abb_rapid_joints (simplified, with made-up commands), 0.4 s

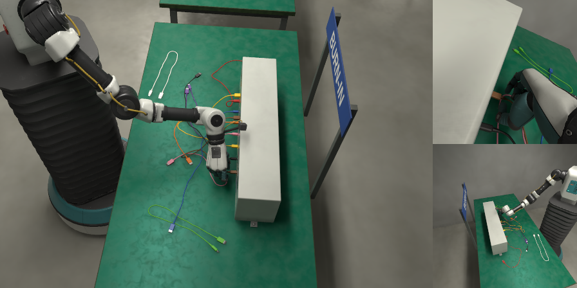R joints 23 27 48 -16 -75 125, 411 -612 38, 24 -17 -96, -59 -81 0, 12, tips 17 28 106, 18 66 108, 6 43 73, -10 40 64, -22 39 59. Torso joints 439. Base. Camera -26 -1264 1344, 29 50 -82, 88 -47 3
MoveAbsJ [22.8,27.0,47.5,-16.1,-75.4,124.6], v10, fine, tool0;
g_MoveTo 11.6;
Set_thumb [17.4,27.9,106.4];
Set_index [17.6,65.6,107.7];
Set_middle [6.2,43.5,73.0];
Set_ring [-9.6,40.4,63.9];
Set_little [-21.5,38.7,59.1];
Set_torso [438.9];
Set_base [0.0,0.0,0.0];

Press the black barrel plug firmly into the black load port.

MoveAbsJ [13.5,29.1,62.7,-13.6,-78.4,124.1], v200, fine, tool0;
g_MoveTo 10.9;
Set_thumb [17.4,28.6,106.6];
Set_index [17.7,65.0,107.6];
Set_middle [6.3,43.4,74.6];
Set_ring [-9.6,40.4,65.6];
Set_little [-21.3,38.8,59.2];
Set_base [0.1,-0.1,0.0];
